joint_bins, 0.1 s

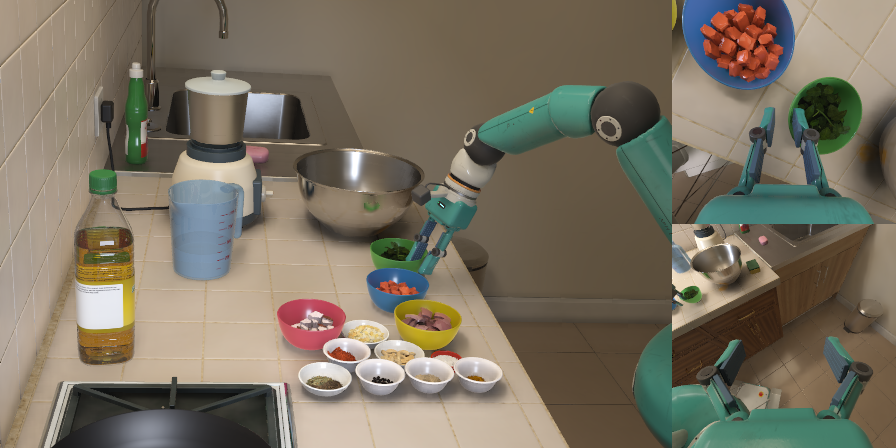R joints 45 -40 124 43 59 103, 317 -331 308, 83 19 -52, 21 -98 -3, 96. L joints -6 31 95 -49 53 -70, 570 261 47, 24 28 -93, 95 -27 17, 23. Torso joints 508. Camera -176 1521 696, 55 -74 -38, -78 -62 8

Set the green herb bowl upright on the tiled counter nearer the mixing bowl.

129 128 128 128 129 127 255 126 125 127 130 131 126 61 128
